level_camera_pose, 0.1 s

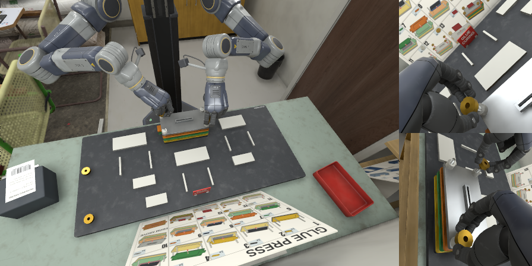R -115 541 436, 0 100 0, 96 0 -27, 17, tips 15 30 124, 24 60 124, 7 65 125, -10 43 56, -22 42 51. L 59 529 399, 0 100 0, -4 0 100, 19, tips 15 -29 124, 24 -61 126, 6 -64 125, -10 -43 55, -22 -42 51. Base. Camera 654, 4 84 54, 100 -5 0
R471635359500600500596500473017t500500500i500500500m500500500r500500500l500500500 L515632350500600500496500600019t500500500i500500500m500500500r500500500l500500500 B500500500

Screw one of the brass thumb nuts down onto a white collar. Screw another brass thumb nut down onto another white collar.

R471635359500600500596500472003t502519494i498493498m499488496 L517630350500600500496500600003t502480493i498511496m500509497r500501500l501500500
